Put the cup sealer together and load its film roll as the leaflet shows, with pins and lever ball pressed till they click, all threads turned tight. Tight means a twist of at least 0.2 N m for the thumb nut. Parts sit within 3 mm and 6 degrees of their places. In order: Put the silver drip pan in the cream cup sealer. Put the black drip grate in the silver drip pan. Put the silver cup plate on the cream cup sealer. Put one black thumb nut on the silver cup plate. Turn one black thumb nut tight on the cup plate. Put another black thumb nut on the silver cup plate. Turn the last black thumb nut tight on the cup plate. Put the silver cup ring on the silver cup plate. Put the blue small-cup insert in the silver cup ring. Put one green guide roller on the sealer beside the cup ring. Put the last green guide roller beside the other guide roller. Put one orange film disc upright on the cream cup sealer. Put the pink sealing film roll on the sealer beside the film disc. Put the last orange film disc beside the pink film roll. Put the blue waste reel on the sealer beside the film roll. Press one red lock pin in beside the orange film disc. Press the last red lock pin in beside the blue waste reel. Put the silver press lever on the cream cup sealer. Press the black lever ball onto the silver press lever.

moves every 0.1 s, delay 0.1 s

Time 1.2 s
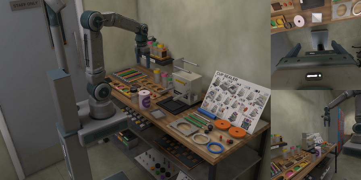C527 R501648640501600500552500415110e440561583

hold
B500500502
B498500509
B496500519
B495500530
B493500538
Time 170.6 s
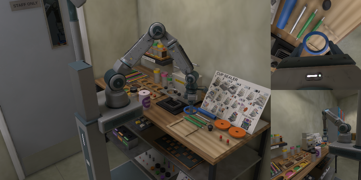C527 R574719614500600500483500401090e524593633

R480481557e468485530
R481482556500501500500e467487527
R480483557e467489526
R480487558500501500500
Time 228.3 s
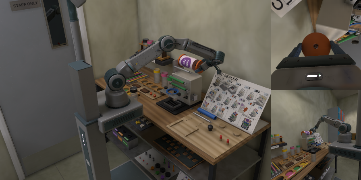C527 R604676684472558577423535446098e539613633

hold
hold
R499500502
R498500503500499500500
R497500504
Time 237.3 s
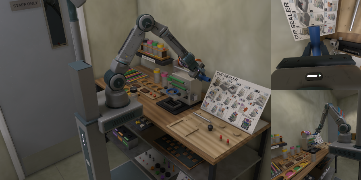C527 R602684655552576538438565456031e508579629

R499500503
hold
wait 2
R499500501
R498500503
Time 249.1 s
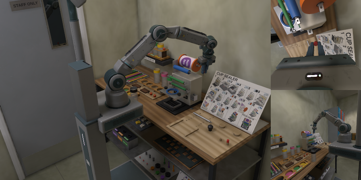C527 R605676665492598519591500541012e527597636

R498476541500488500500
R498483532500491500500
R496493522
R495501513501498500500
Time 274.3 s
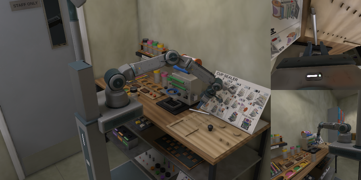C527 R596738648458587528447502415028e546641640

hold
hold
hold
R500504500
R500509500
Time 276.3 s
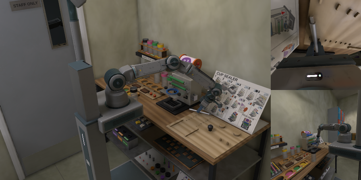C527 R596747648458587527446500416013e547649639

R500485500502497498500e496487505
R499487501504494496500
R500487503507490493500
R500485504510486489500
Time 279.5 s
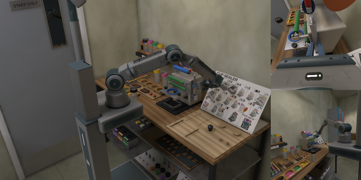C527 R591705668457550575587500549013e547623613

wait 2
R500501499
R500504499
R500505499
R500505500
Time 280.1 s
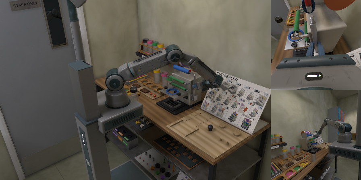C527 R591706668457550575587500549013e547624613

R500505500
R500505500
R500505500
R500505500
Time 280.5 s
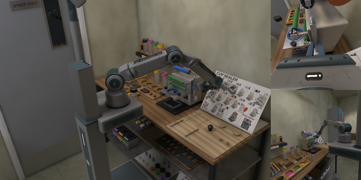C527 R591708668457550575587500549013e548626613

R499506500
R499506500
R500505499
R500505500
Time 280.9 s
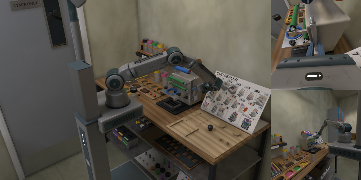C527 R591711668457550575587500549013e548627613

R500505500
R500505500
R500504500
R500504500
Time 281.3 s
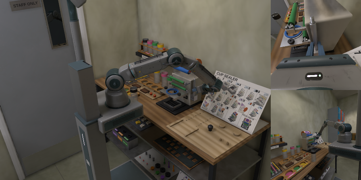C527 R591713668457550575587500549013e549629613

hold
hold
R500501500500500500513
hold
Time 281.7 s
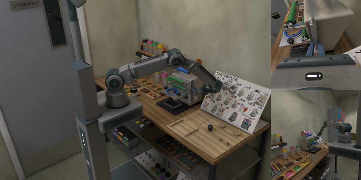C527 R591714668457550576587500549013e549630613

hold
hold
hold
hold
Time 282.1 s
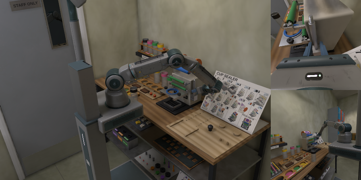C527 R591714668457550576587500549026e549630613

hold
hold
hold
hold
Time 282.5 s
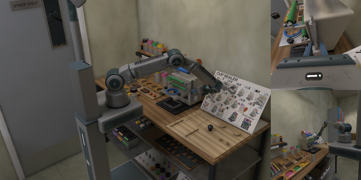C527 R591714668457550576587500549026e549630613

R503496494
R505493488
R507493483498501499500
R506498479496503499500
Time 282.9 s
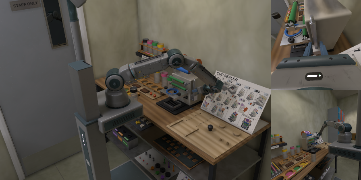C527 R593713666457550576587500549026e549630612

R506505468492507498500
R506512456488510498524
R508515444484513497500e493480489
R508518438482515496500e492480491
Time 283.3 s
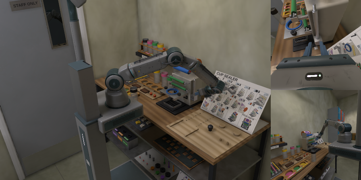C527 R596715653465559573591503541031e548625607

R508519435480515496500
R508520433480515496500
R509520432480515496500
R508519433480515496500
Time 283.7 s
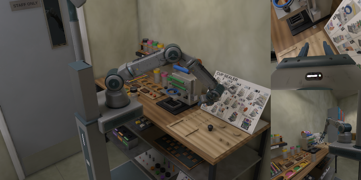C527 R599723626484578560598505519050e545618603

R507517439482514496500
R506515447484512496500e500499500
R504511460489509497500e501501501
R503507475493506499500
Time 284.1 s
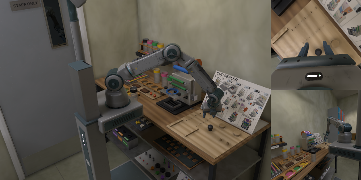C527 R603730600499592540600502498050e544616601

R501503488
R501501496
hold
hold
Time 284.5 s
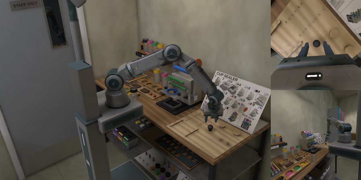C527 R604732593502594534600500492050e544617601

R500507500
R501515500
R501522500
R500523500
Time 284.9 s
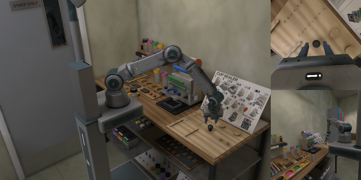C527 R604735594502594534600500492050e545619600

R499522500499500499500
R500517500
R500510500
R500503500
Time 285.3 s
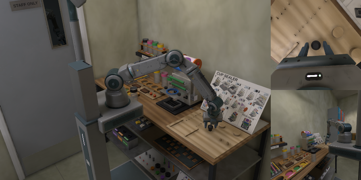C527 R604744594503594534600500493050e547625599

hold
R500500501500500500472
R500500500
hold
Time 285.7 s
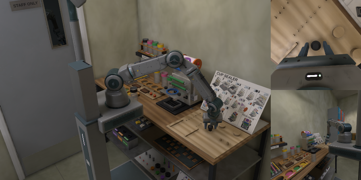C527 R604745594503594534600500492039e547626599

hold
hold
hold
R500493500
R500487501
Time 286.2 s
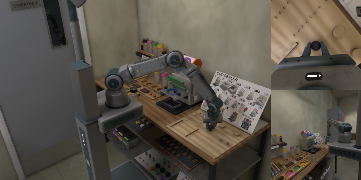C527 R604744593503594534600500492032e547626599

R499481507500498500500
R498479514500497500500
R496472524500495500500
R495465533500493500500e489473523
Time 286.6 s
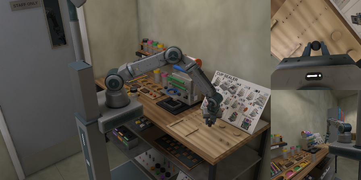C527 R603737597502594534600500495032e545620601

R494459540500491500500e486470528
R493458543500491501500e484470528
R493456544500491500500e482471525
R493456544501490500500e480473523
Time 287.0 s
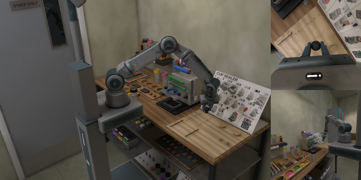C527 R600720614498594533600500507032e540608611

R493456544501490500500
R493457544500491501500
R493458545500491500500
R494458545500491500500
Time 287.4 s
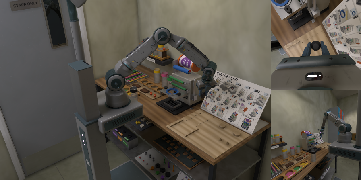C527 R597701632493594533598500521032e531597620

R493460547500490500500
R493464549500490500500
R492472551501491500500
R493480549501492500500e491498520
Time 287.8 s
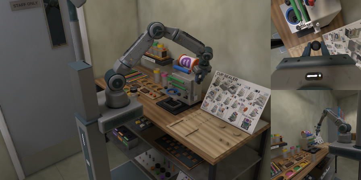C527 R594685652489594532594499535032e523590628

R494488539500493500500e495501519
R496494529500495500500
R497502516
R499507506
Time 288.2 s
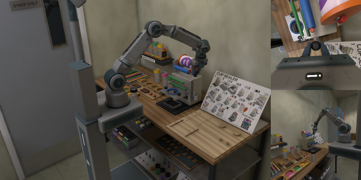C527 R591681668486594531590499543032e520590635

R500506501
hold
R500500500
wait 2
R500502500
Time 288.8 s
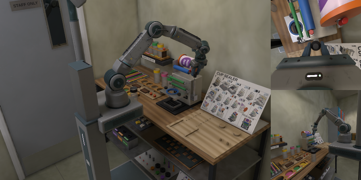C527 R591683668486594531590499543032e521591636

R500504500500499500500
R499505500
R500504501
R500504501
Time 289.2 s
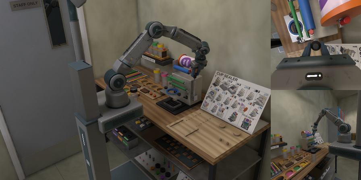C527 R591685668486594531590499543032e521591636

R500505500
R499506500
R499505500
R500504500
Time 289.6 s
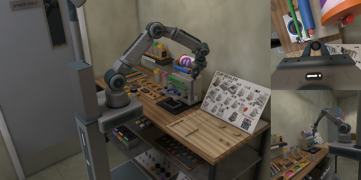C527 R591687669486594531590499543032e522592636

R500504500
R500504500
R500504500
hold
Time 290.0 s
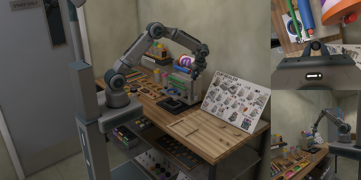C527 R591688669486594531590499543032e523593636

hold
R500503500
R500506500
R500507500
R500509500
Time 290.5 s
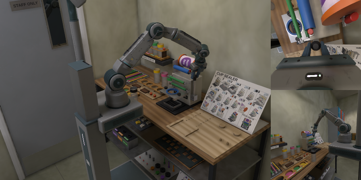C527 R591689669486594531590499543032e523593636

hold
hold
R500507500
R500505500
R500502500
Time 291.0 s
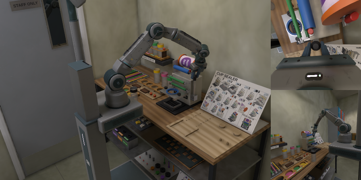C527 R591689669486594531590499543032e523593636

R500500500
hold
hold
R500499500500500500513
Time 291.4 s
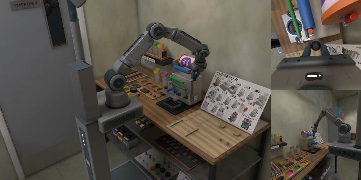C527 R591689669486594531590499543032e523593636

hold
hold
R500500500
hold
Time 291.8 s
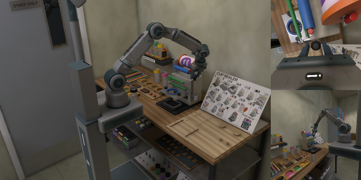C527 R591689669486594531590499543045e523593636

hold
R501493498
R501484494
R500474484
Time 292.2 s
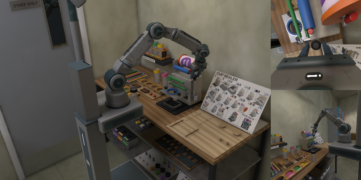C527 R591688668486594531590499543045e523593636

R495469474500500500540
R488468461500500500540
R482471452500500500540
R481475451500500500524
